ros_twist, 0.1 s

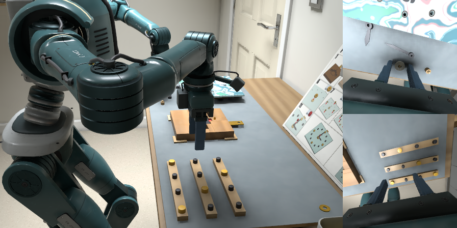R 347 -260 121, 0 0 -100, 1 -100 0, 67. L 303 285 32, 0 0 -100, 1 -100 0, 40. Base. Camera 218 -958 498, 9 91 -41, 99 -10 0

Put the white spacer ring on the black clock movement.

right_twist: {linear: {x: 0.000, y: 0.000, z: 0.000}, angular: {x: 0.00, y: 0.00, z: 0.00}}
right_gripper: {position: 0.067}
left_twist: {linear: {x: 0.000, y: 0.001, z: -0.025}, angular: {x: 0.00, y: 0.00, z: 0.00}}
left_gripper: {position: 0.040}
cmd_vel: {linear: {x: 0.000, y: 0.000}, angular: {z: 0.00}}
